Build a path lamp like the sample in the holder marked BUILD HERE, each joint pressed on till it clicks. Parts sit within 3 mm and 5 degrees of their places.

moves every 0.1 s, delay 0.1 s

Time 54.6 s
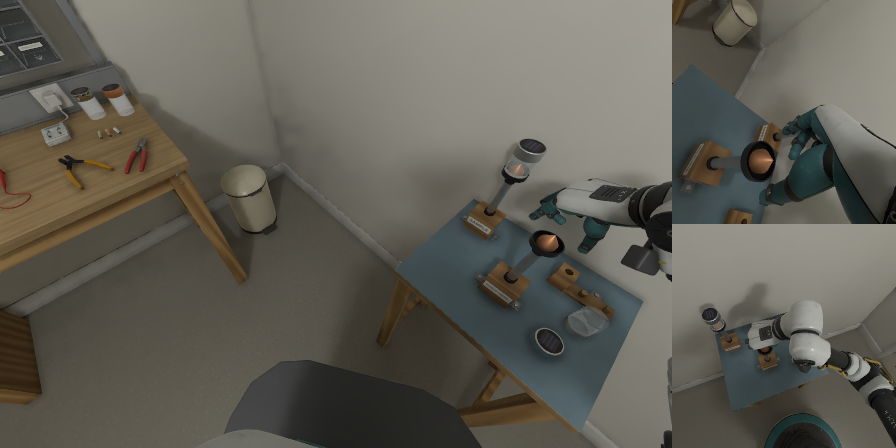C553 R603601321525596516445500584071t515498626i520598627m504569619r490540565l479539559e608604233

hold
hold
Rm501502500
hold
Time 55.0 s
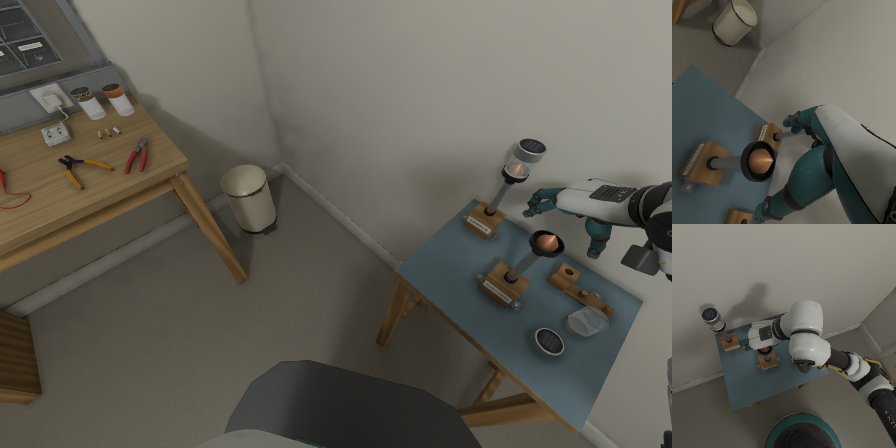C553 R603601321525596516445500584096t515488623i524606624m506606625r490540566l479539559e608604233

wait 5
R505495500499500501500t500517502i500485501m500488500
R513493501498500503500
R526495500497500505500t500510501i500488500m500488500
R537501496497500506500t500505500m500495500
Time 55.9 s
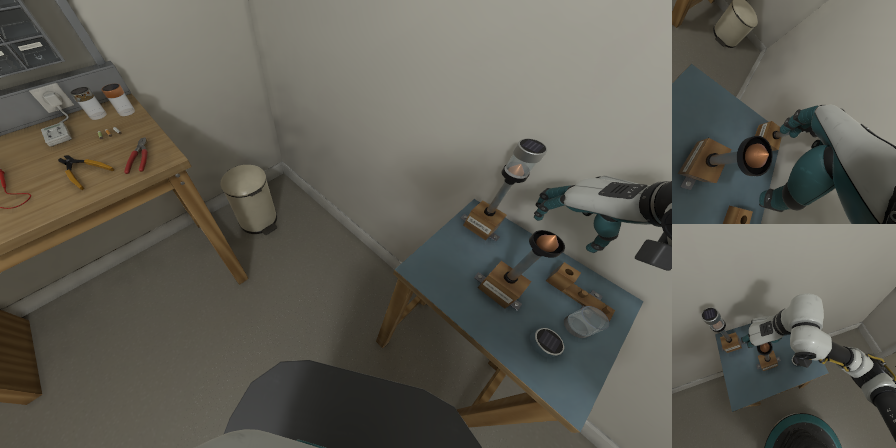C553 R607600321522596514445500584076t515502625i524591625m506595625r490540566l479539559e611602233

R547510489496500507500i500498500m500495500
R550517482496500507500t500504500m500499500
R547524476496500507500t501509500i500496500m500497500r500500499l500500499
R541529473496500506500t500499500i500499500r500500501l500500501
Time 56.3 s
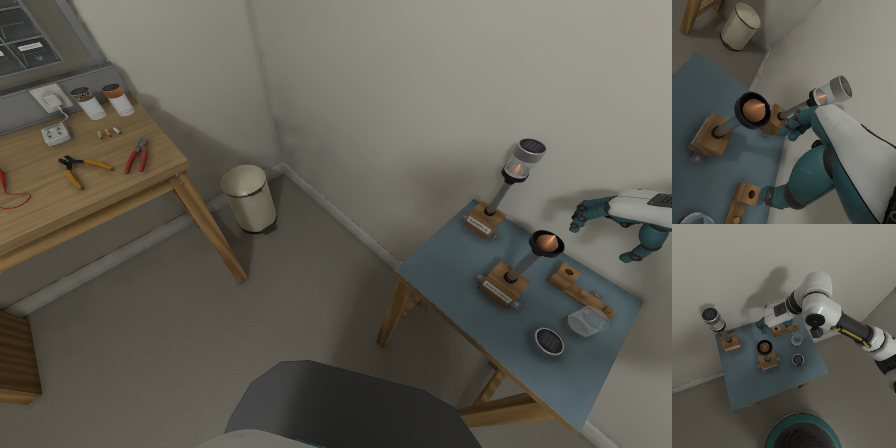C553 R625605316513599508445500584068t515506624i524589625m506590625r490540566l479539559e621586221

R534536470496500506500t500497500l500500501
R528541470496500506500r500500501
R521546471497501505500i500501500
R515547475497501504500
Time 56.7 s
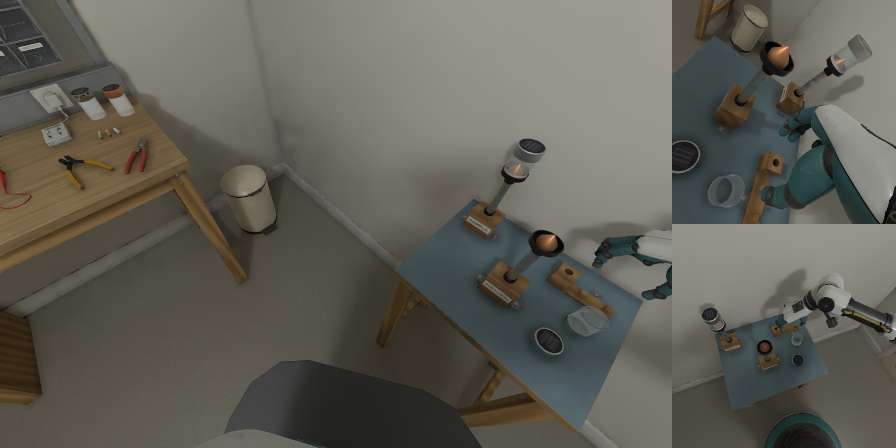C553 R638621305504600503445500584068t515506625i524588625m506588625r490540567l478539560e626572210

R509544482498500503500
R503537489
R500527495499500501500
R499518497
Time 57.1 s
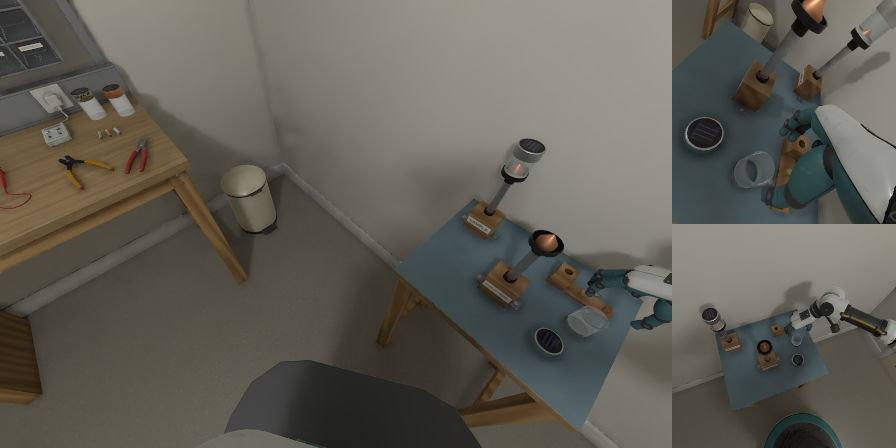C553 R641638298500600501446499584068t515505625i524588625m506588625r490540567l478539560e625576207

R499508499
hold
hold
hold
R499503500t500503500i500498500m500498500r500500499
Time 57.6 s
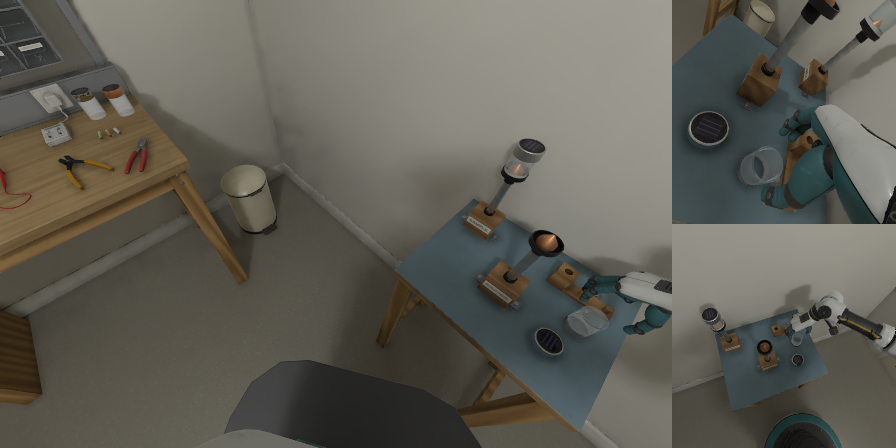C553 R642641298500600500446500584068t515505625i524588625m506588625r490540567l478539560e623581208

R499508500t501514499i500493500m500493499r500500498l501501498
R499515500t500505500i500497500m500497500r500500499l501500500
R499519500t501516499i500491500m500491499r500500498l500500498
R499519500t500495500i500501500m500501500r500500501l500500501
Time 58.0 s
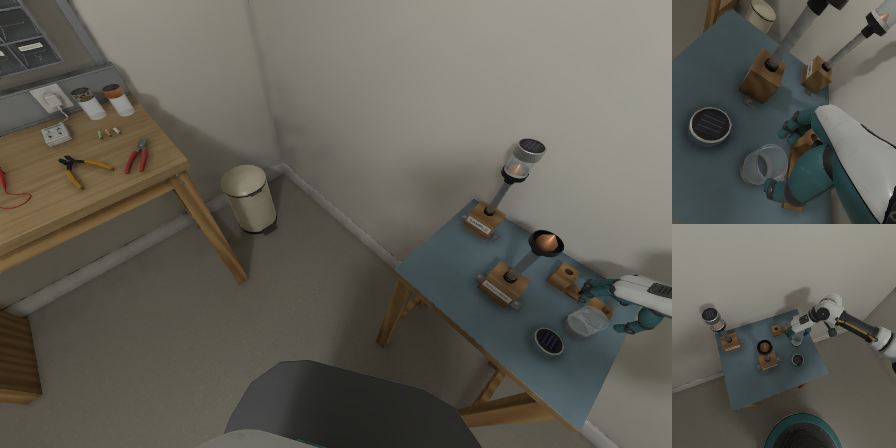C553 R642646298500600500446500584055t515514624i524583625m506584625r490540565l479539559e622585209

R499516499i500503500
R499511499t499490500
R499508500t500496500
R499503500500500500500
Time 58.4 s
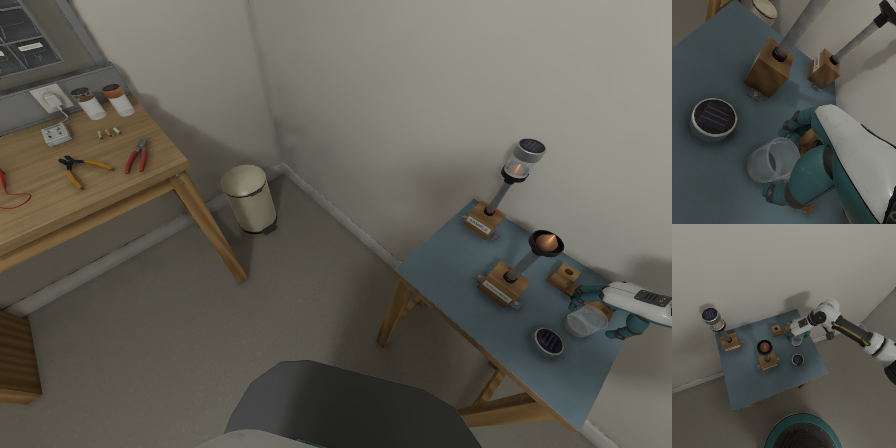C553 R642652298500600500446500584061t515509624i524585625m506584625r490540566l479539560e619591210

R499500500
hold
Rt500507500i500494500m500494500
Rt500513500i500488500m500488500
Rt500512500i500488500m500488500
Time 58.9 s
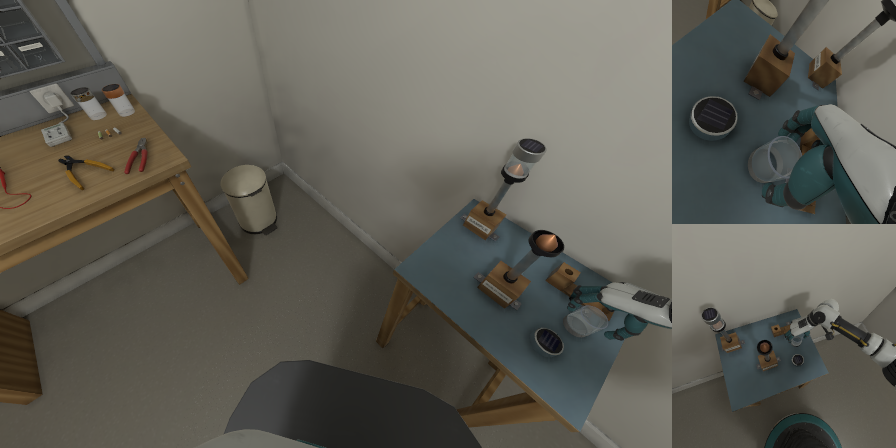C553 R642653298500600500446500584059t515510624i524583626m506583625r490540566l479539560e618592211

Rt500506500i500489500
Rt501516497i499494499m500494498r500500499l500500499
Rt503535490i498487496m500487495r500500497l500500497
Rt505548482i498480494m499481492l501500497
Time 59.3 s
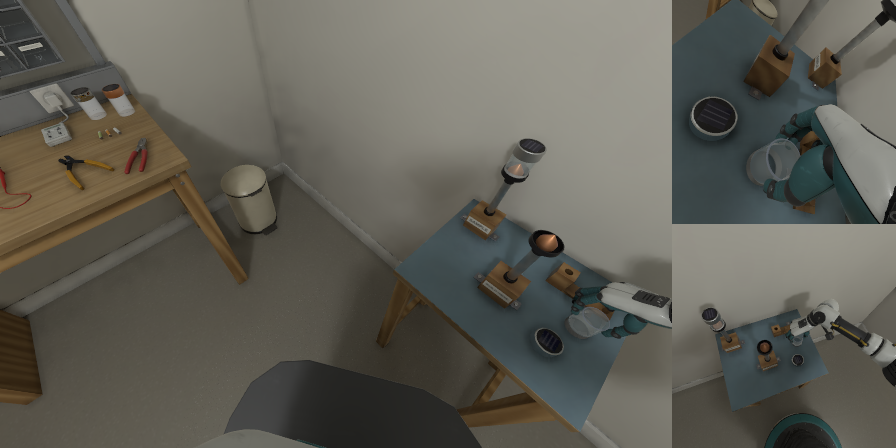C553 R642653298500600500446500584046t515514625i524575626m506575625r490540566l479539560e618592211

Rt504544483i498478494m499479492r500500497
Rt504545482i497474493m499476491r500500497l501501498
Rl501500498
Rr500500497l500500498
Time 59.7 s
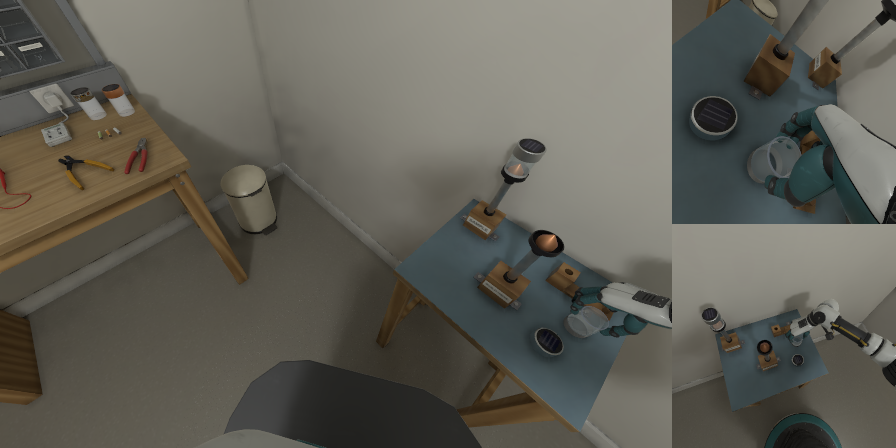C553 R642653298500600500446500584043t516518624i524577625m505576625r490540562l479540556e618592211

Rm501476492l500500498
R499494500r500501497l500500498
R499487500
R498476501r500501498l500501498
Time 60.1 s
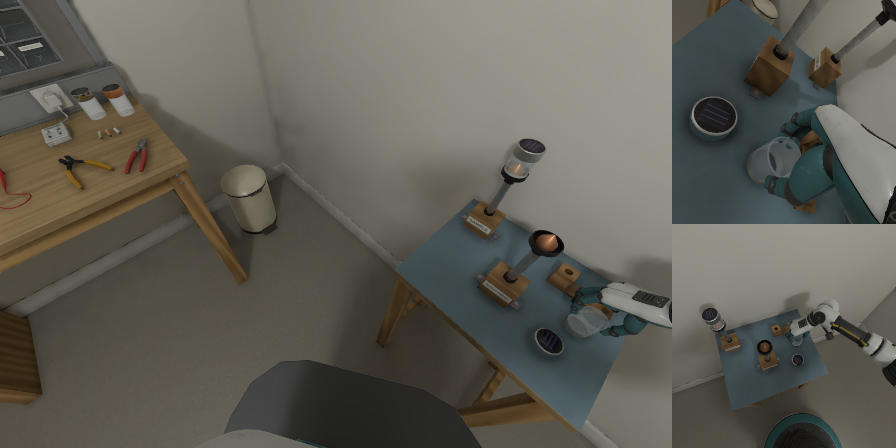C553 R642653298500600500446500584044t516518624i524576625m506576625r490540559l479540553e618592211

R497465504
R494454510500501500500
R491447516t503544483i497475494m499477492r499501499l500501499
R487443520500501500500
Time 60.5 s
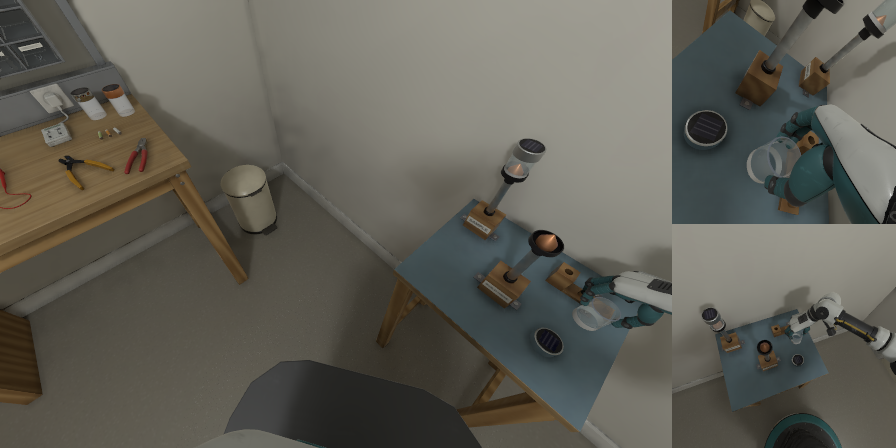C553 R641641300500600500446500584044t516518624i524576625m506576625r490541557l478541552e622584210

R484444522500502500500
R480446523r500501499
R477446523500502500500t504543484i497476494
R474448522500502500500
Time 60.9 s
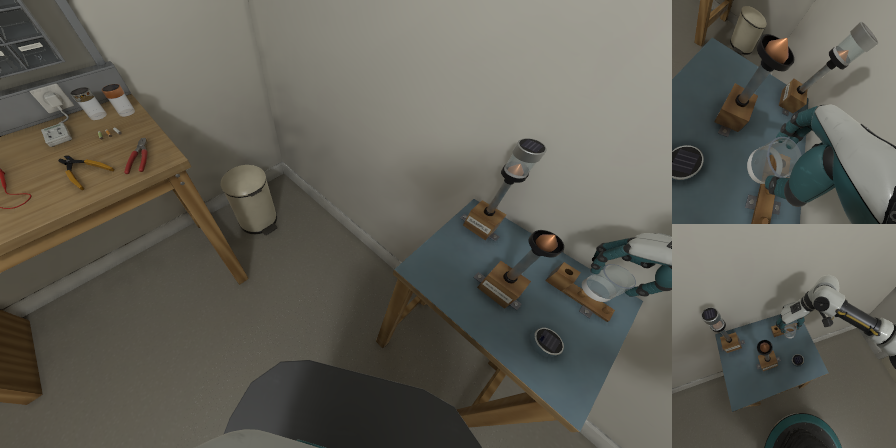C553 R635620308500600500448500585044t515518624i524576626m506576625r490542556l478542551e624581215

R471449521500502500500
R467451519500502500500
R463452517500502500500
R460457513500502500500
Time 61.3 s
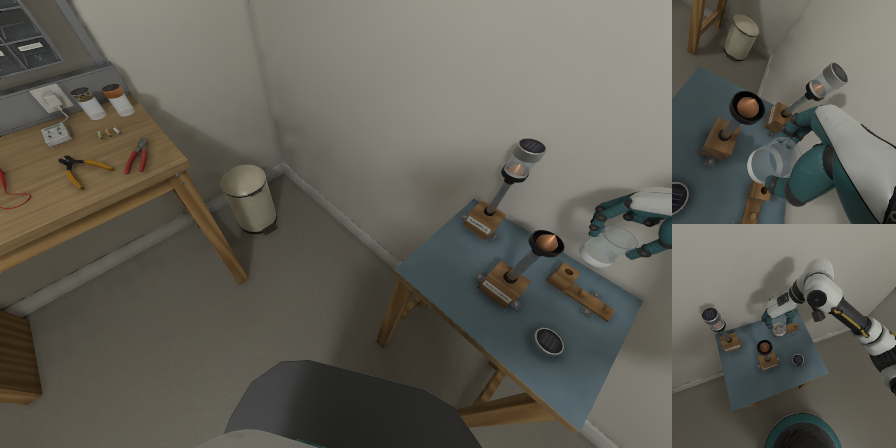C553 R623598317500600500451500587044t515518624i524576626m506576625r490543556l478542551e620587232

R458465509500502500500
R461477505500502500500
R469491501500502500500
R479503499
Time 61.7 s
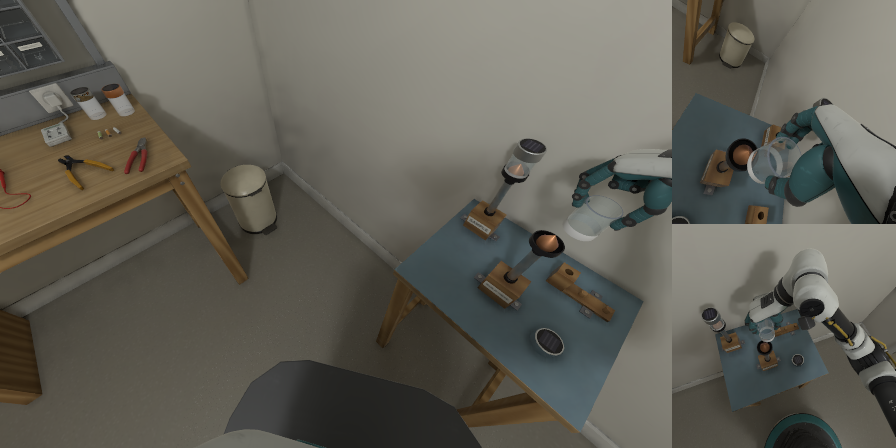C553 R609587321500600500453500588044t515518624i524576626m506576625r490543556l478542551e615591241

R487510498
R494509499
R497504499
R498500500
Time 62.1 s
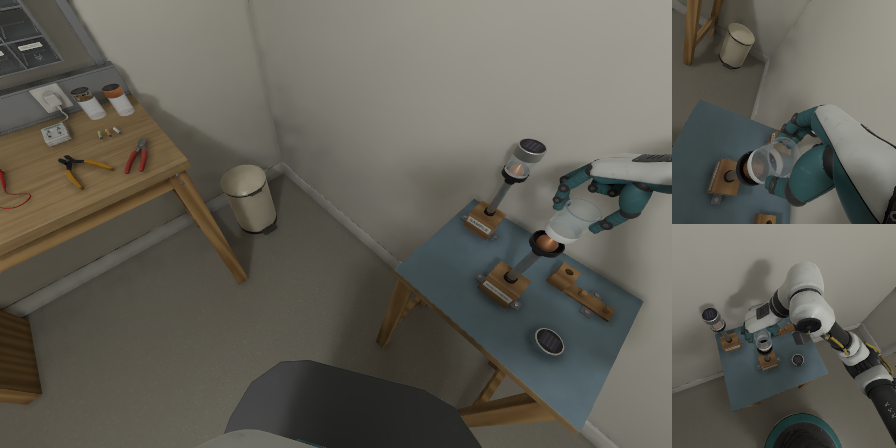C553 R604589320500600500454500589044t515518624i524576626m506576625r490543556l478542551e613594242

hold
hold
R499502500500501500500
R498506500
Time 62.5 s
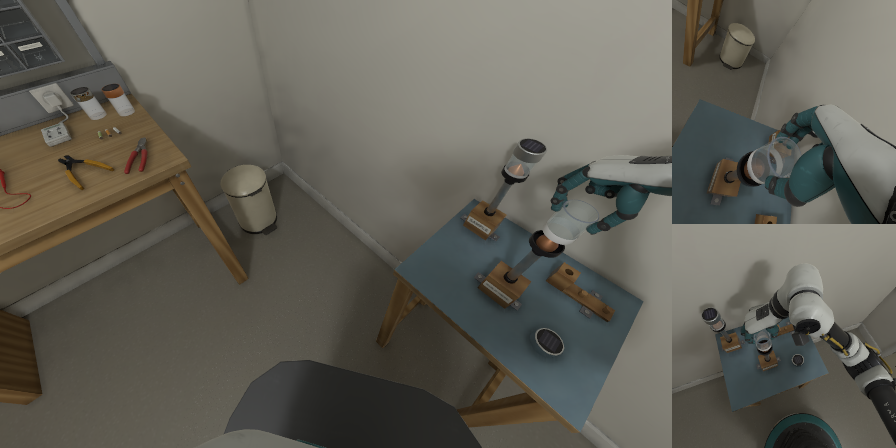C553 R604590320500600500454500589044t515518624i524576626m506576625r490543556l478542551e613595242

R498510500
R498510499
R499510499
R499508499
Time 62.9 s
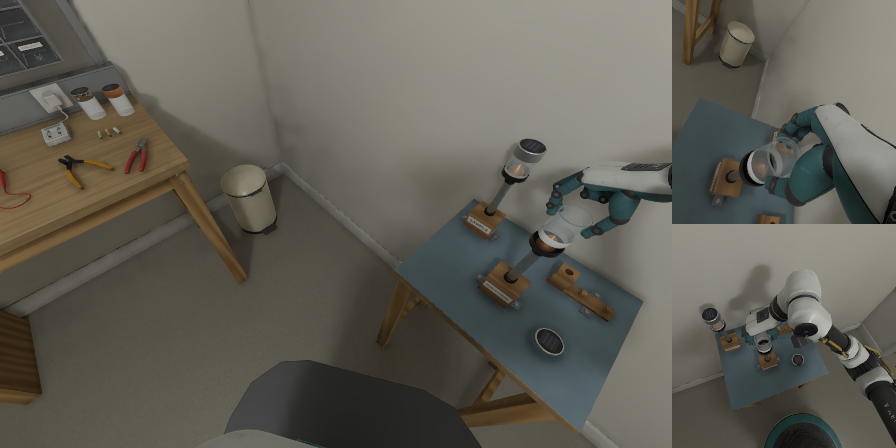C553 R603594321500600500455500589044t515518624i524576626m506576625r490543556l478542551e612596240

R499506500
R498504500
R498503500
R498503500
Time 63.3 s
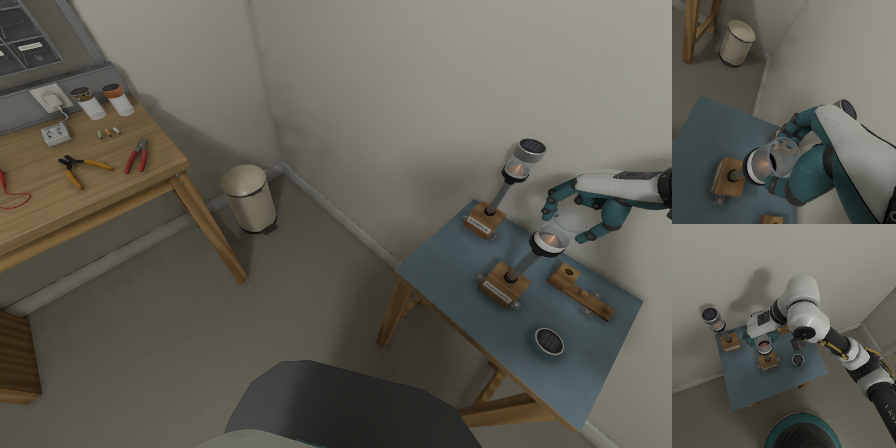C553 R603597321500600500455500589044t515518624i524576626m506576625r490543556l478542551e612598238

R499502499
R499500499
hold
hold
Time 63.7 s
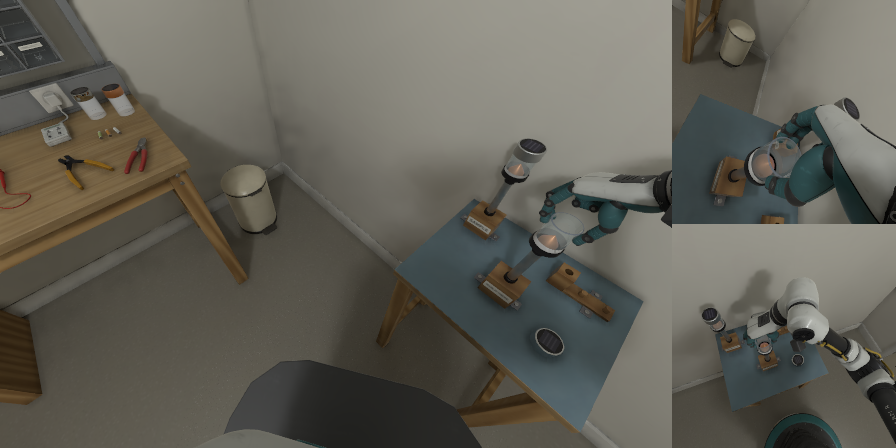C553 R603599321500600500455500589044t515518624i524576626m506576625r490543556l478542551e612598237

R498502500
R498506500
R499507499
R499508499
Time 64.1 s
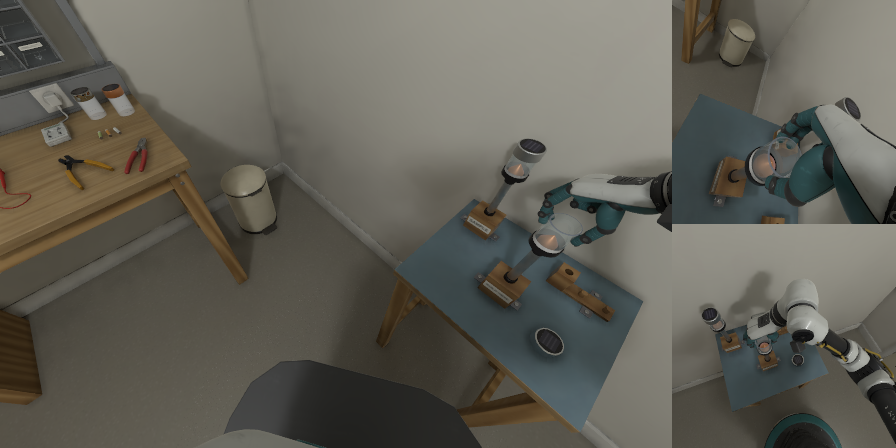C553 R603599321500600500455500589044t515518624i524576626m506576625r490543556l478542551e611599237

R499511500
R500512500
R500512500
hold
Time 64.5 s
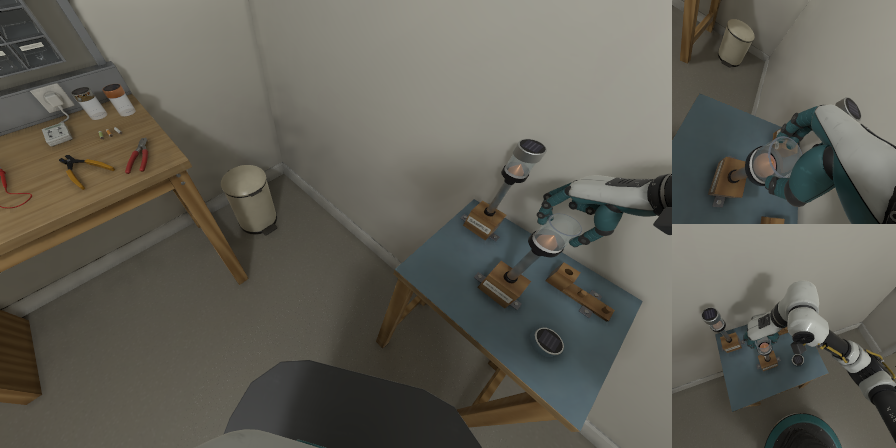C552 R604600321501600501454499589044t515518624i524576625m505576625r490543556l478542551e612599237

R500507500t505544483
R500502500
R500498500
R499494500
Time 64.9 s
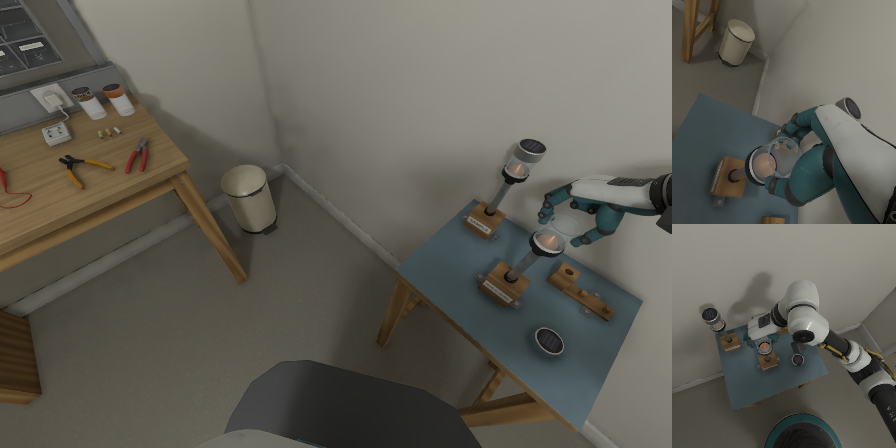C553 R604600321500600501454500589044t515518624i524576625m505576625r490543556l478542551e612599237

R498491500
R498490499
R498492499
hold
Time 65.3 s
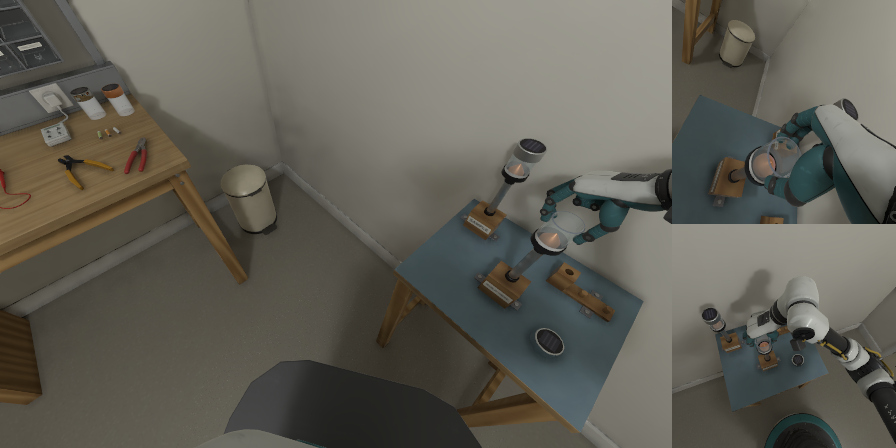C553 R603598321500600500454500589044t516518624i524576625m505576625r490543556l478542551e612598238

hold
hold
R499501499
R498504499t502534490i498482496m500483495
R498504499t500512498i500494499m500494499
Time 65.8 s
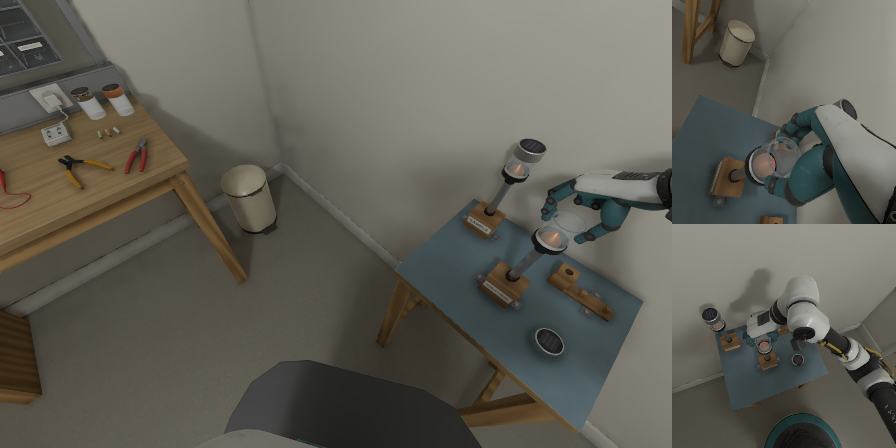C553 R603597321500600500455500589044t516518624i524576625m505576625r490543556l478542551e612598238

R498502499t500499500i500501500m500501500
R499500500t500497500i500503500m500503500
Rt500496500i500505500m500505500
Rt500490499i500511500m500511500r500500503l500499504
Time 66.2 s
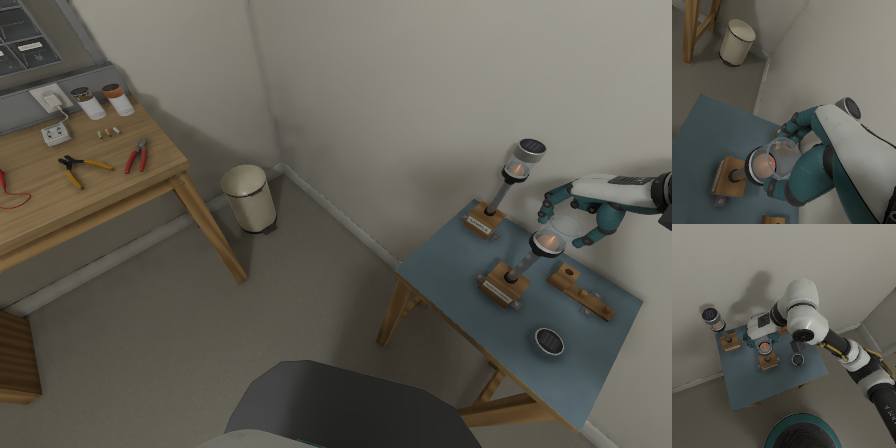C553 R603599321500600500455500589049t516515625i524578626m505578625r490543556l478542551e611599237

Rt500493500i500507500m501507500r500499503l500499503
Rt500497500i500501500m501502500r500498507l501498506
Rt500501500m501498500r500499504l501499503
Rm500498500r500500504l500500503
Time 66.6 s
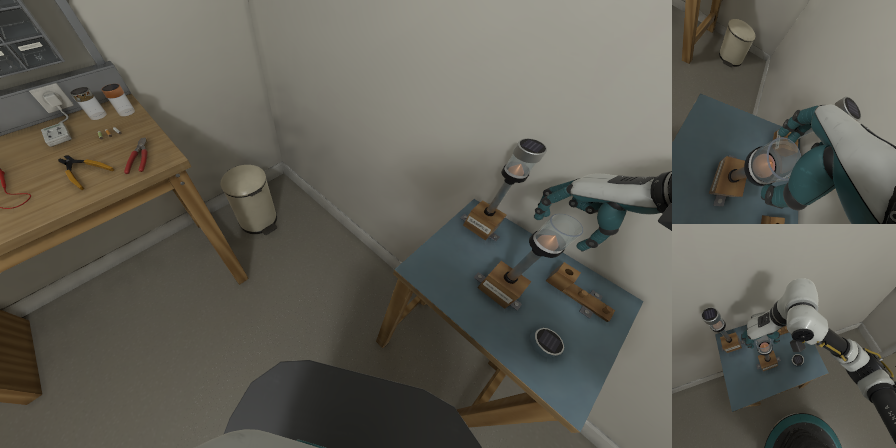C553 R603599321500600500455500589064t515507624i524586626m506586625r490541560l478540555e611599237

R498495499r500500502l500500502
R498488499t500501500r500500502
R500481499t500494500i500507500m500507500r500500502
R502477500l501500501
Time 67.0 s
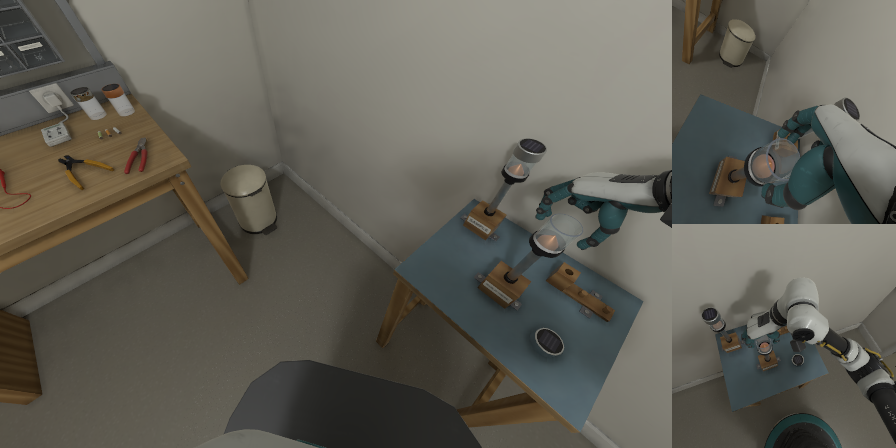C553 R603598321500600500454500589061t515509624i524585626m506585625r490541564l478539558e612598238

R509479501r500499501
R519487503r500499501
R532499503
R542510503
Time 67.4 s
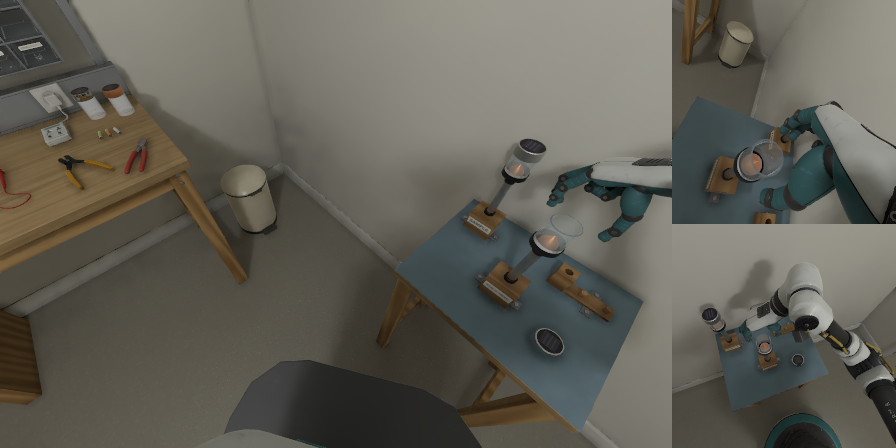C553 R607591321500600500455500589074t515503624i524591626m506591625r490540566l479539559e614594241

R548519501
R548527498
R544534493500498500500
R538541488500496499500
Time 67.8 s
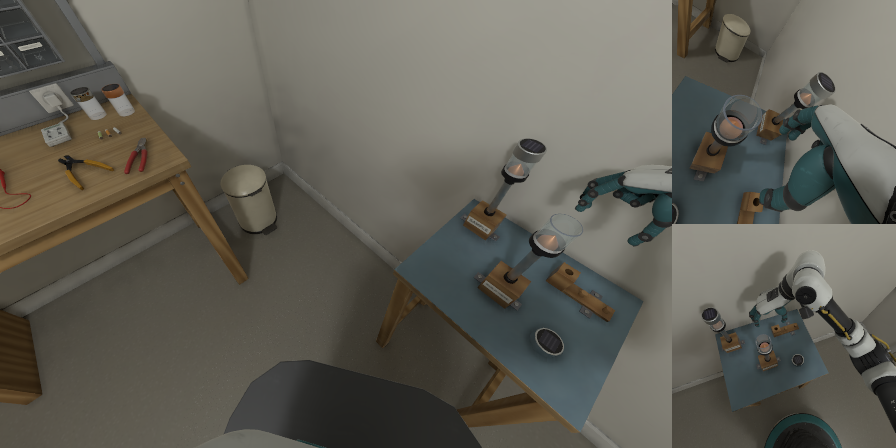C553 R627600322499600500454500589074t515502624i524591626m506591625r490540566l479539559e617590236

R529545482501493499500
R517548477501491499500
R506548472500490500500
R495547468500490500500
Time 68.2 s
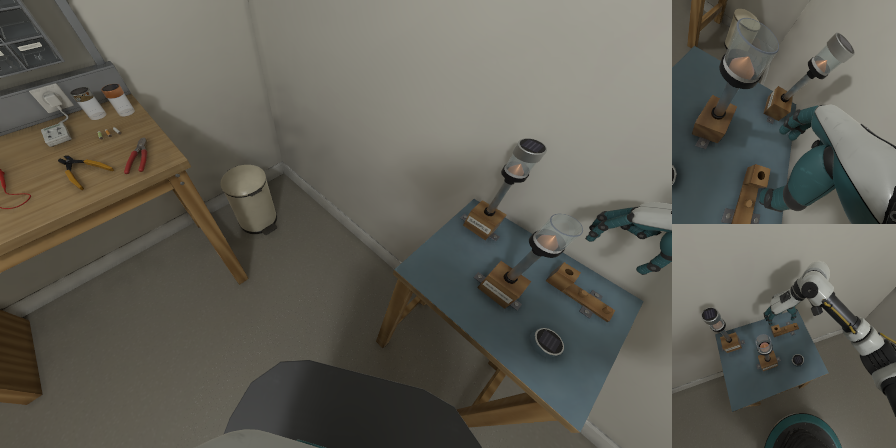C553 R638618315500600500446500584074t515502624i524591626m506591625r490540566l479539559e619590226

R486545466500490500500
R478542465500490500500
R472538465500490500500
R468535465500490500500
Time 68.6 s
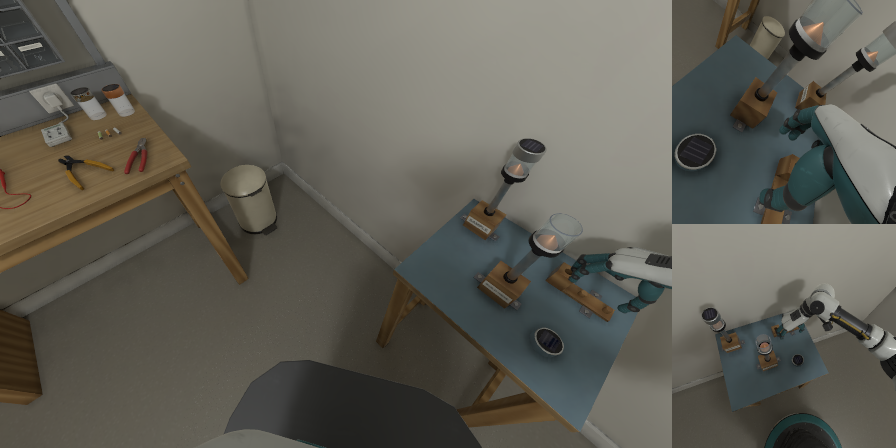C553 R634635304500600500436500577074t515502624i524591626m506591625r490540566l479539559e621587214

R469529469500491500500
R471523474500492500500
R477517481500493500500
R484511488500495500500
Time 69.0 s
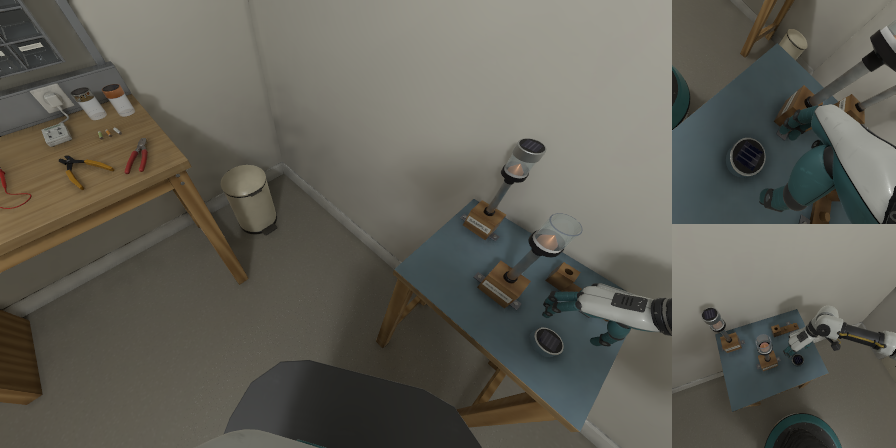C553 R622647292500600500427500568074t515502624i524591626m506591625r490540566l479539559e623578203

R491506494500497501500
R496501497
R498499499500499500500
hold
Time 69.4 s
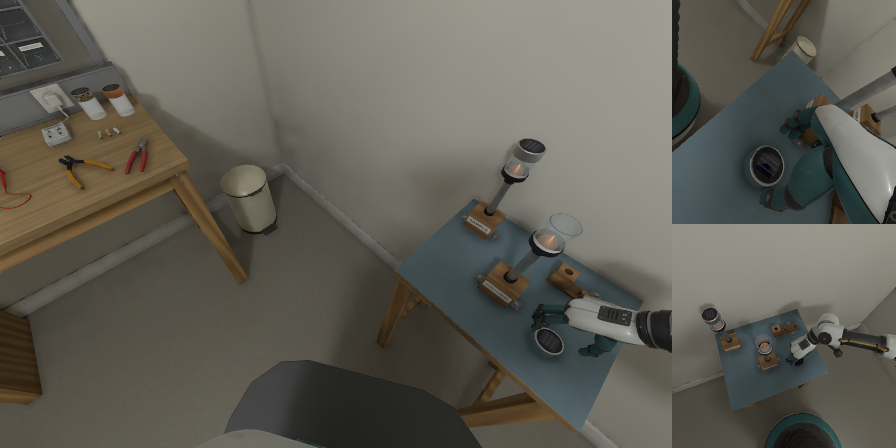C553 R618651288500600500424500564074t515502624i524591626m506591625r490540566l479539559e623577201

hold
R499505501t500503500i500496500m500496500
R500513501t500509500i500497500r500500499
R500520501t500503500i500497500r500501500
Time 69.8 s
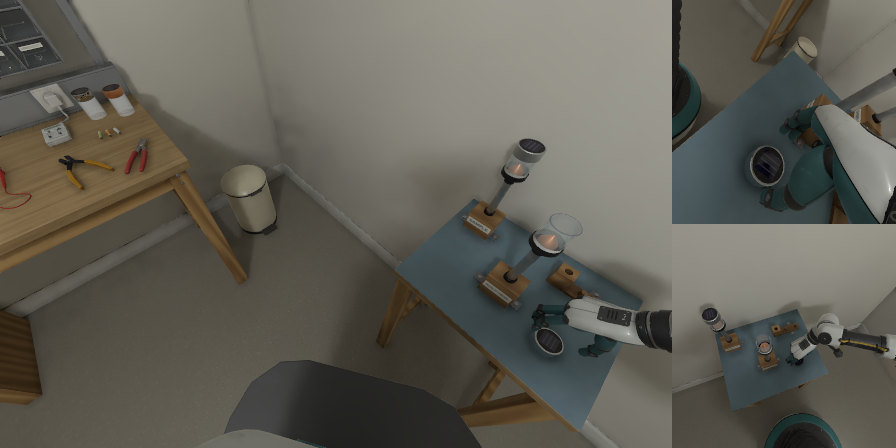C553 R618651288500600500423500564073t515503624i524590626m506591625r490540566l479539559e623579201

R500522501t500509500i499496500m500496500r500500499
R499520501t499498500i500499500m500500501r500500501
R499514500i500501500m500501500
R499506500
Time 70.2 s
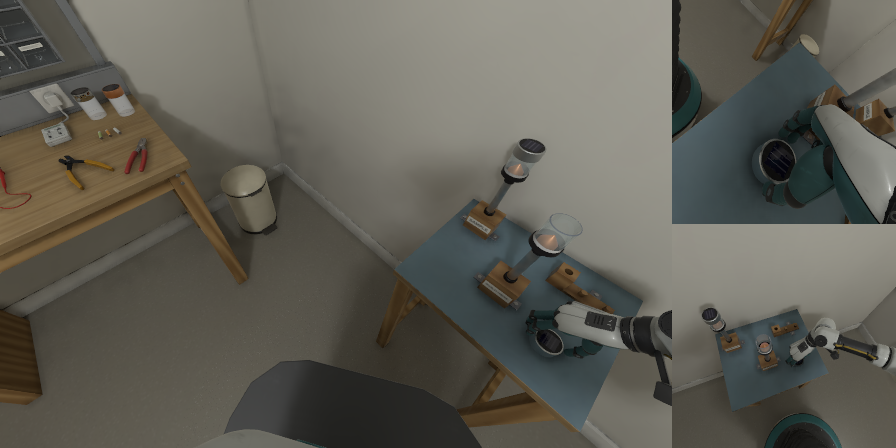C553 R619660289500600500423500564061t515511624i523586626m506586626r490540566l479539559e617591202

Rt500498500
hold
Rt500507500i500495500m500494500
Rt500512500i500489500m500488500
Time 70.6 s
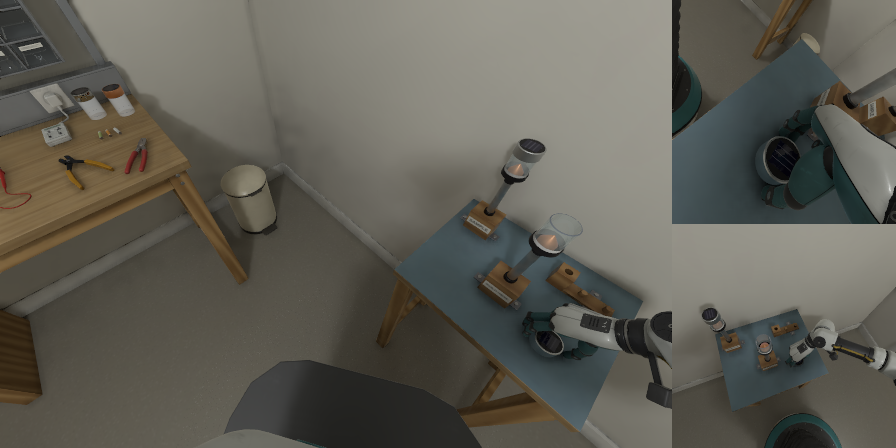C553 R619662289500600500423500564066t515506624i524588626m506588625r490540566l479539559e616594202

Rt500512500i500489500m500488500
Rt500501500i500489500m500495500
Rt501516498i499494499m500493498r500500498l500500499
Rt503535492i498487498m500486496r500500497l500500497
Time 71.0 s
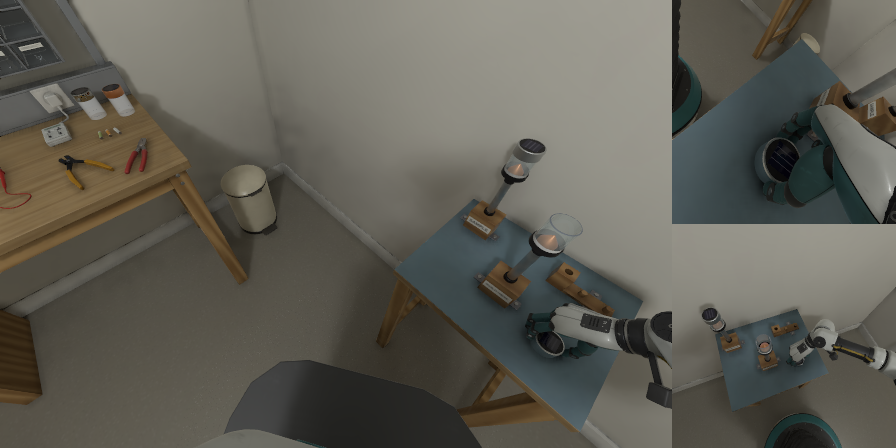C553 R619662289500600500423500564052t515511624i524578626m506579626r490540566l479539559e616594202

Rt505549483i498481495m499480493r500500497
Rt505546484i498479495m499479493r500500497l501500497
Rt505547483i498475494m499475492r500500497
Rt504546483m500475492r500500497l501501498
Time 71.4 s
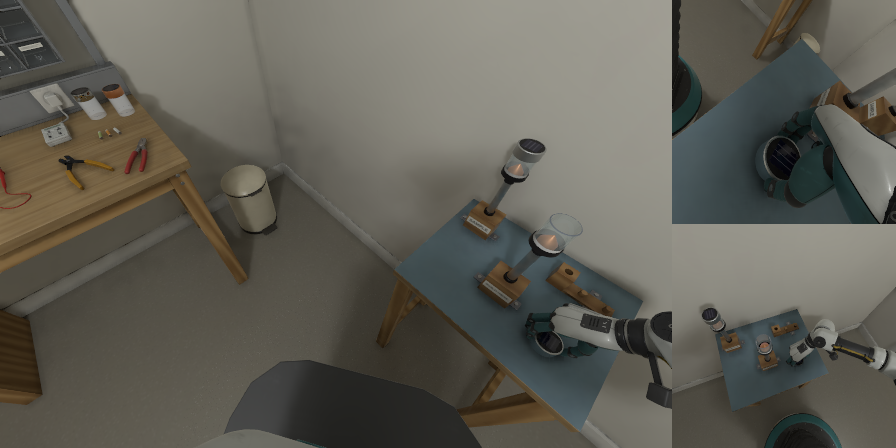C553 R619662289500600500423500564050t515515624i524580625m505580625r490540562l479539556e616594202

Rr500500497l500500498
hold
R499495500r500501497l500500498
R499488500500501500500
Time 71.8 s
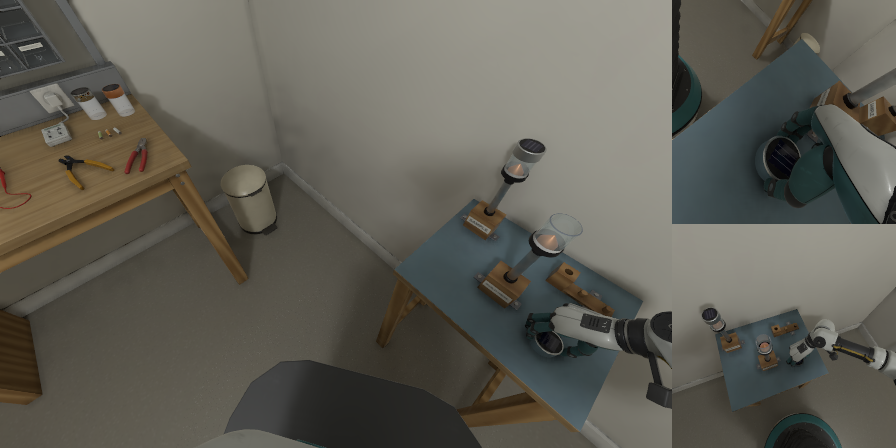C553 R619662289500600500423500564050t515515624i525579625m506580625r490540559l479540553e616594202

R502478503500502500500
R506468508500505500500r499501499l500501499
R510460514500507500500
R513454519500508500500
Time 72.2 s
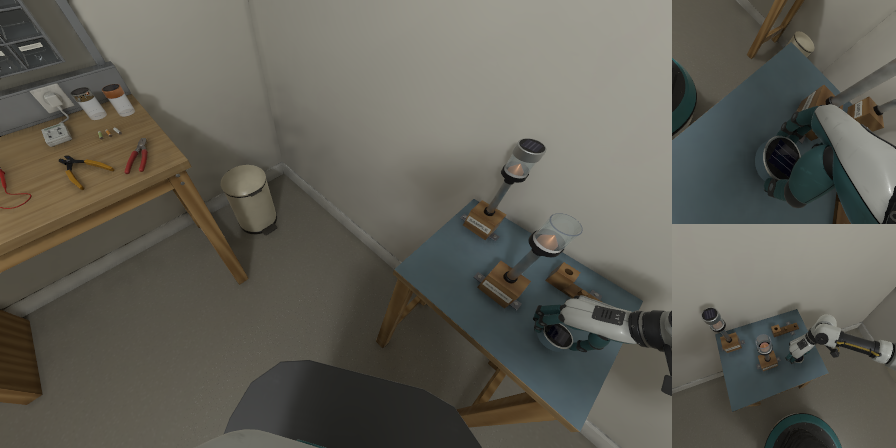C553 R620653291500600500426500567050t515515624i525579625m506580625r490541557l479541552e620586202

R514449523500509500500r500501499l500501499
R513447524500509500500
R510446524500509500500
R508446525500509500500
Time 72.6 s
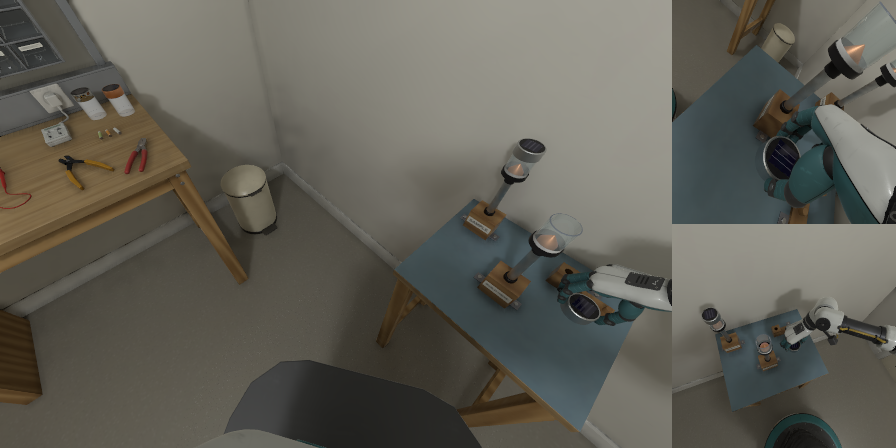C553 R626634299500600500435500576050t515515624i525579625m506580625r490542556l478542551e625576205

R505446525500509500500
R501446524500509500500
R496446523500509500500
R491445522500508500500
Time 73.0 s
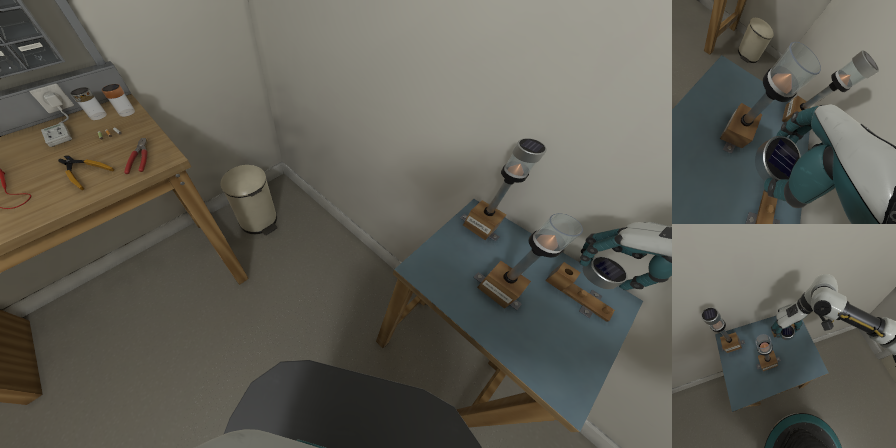C553 R628613309500600500444500583050t515515624i525579625m506580625r490542556l478542551e625578213

R485446521500508500500
R480447519500507499500
R473451517500505499500
R466457514
